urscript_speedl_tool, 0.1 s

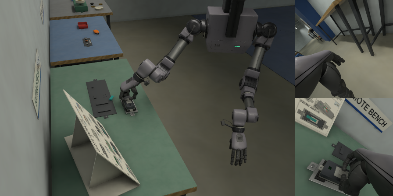R -106 837 1189, -3 100 -1, -99 -3 -15, 3, tips 15 33 107, 22 56 109, 5 45 63, -12 43 56, -28 40 51. L 473 1077 1008, 0 100 0, 11 0 99, 96, tips 15 12 123, 26 -105 124, 5 -106 125, -16 -106 122, -40 -102 103. Base. Camera 1673, 0 57 82, 100 0 0

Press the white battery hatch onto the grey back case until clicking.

speedl(in_tool([0.000, -0.001, 0.015, 0.00, 0.00, 0.00]), a=5) # right
rq_move(255) # right
set_thumb([0.000, 0.000, 0.000]) # right
set_index([0.000, 0.000, 0.000]) # right
set_middle([0.000, 0.000, 0.000]) # right
set_ring([0.000, 0.000, 0.000]) # right
set_little([0.000, 0.000, 0.000]) # right
speedl(in_tool([0.000, 0.000, 0.000, 0.00, 0.00, 0.00]), a=5) # left
rq_move(0) # left
set_thumb([0.000, 0.000, 0.000]) # left
set_index([0.000, 0.000, 0.000]) # left
set_middle([0.000, 0.000, 0.000]) # left
set_ring([0.000, 0.000, 0.000]) # left
set_little([0.000, 0.000, 0.000]) # left
set_base([0.000, 0.000, 0.00])
